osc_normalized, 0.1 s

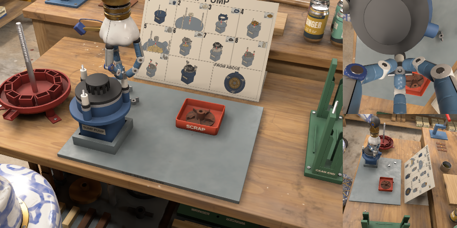R 504 -86 1010, 1 0 -100, 97 -24 1, 11, tips 0 -13 145, 12 6 145, -12 7 146. Base. Camera -247 -452 1530, 75 24 -62, 31 -95 1

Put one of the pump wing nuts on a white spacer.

[0.000, 0.000, 0.000, -0.002, 0.016, -0.006, 1.00, 0.000, -0.007, 0.006, -0.003, 0.006, -0.003, 0.000, 0.000, 0.000, 0.000, 0.000, 0.000]
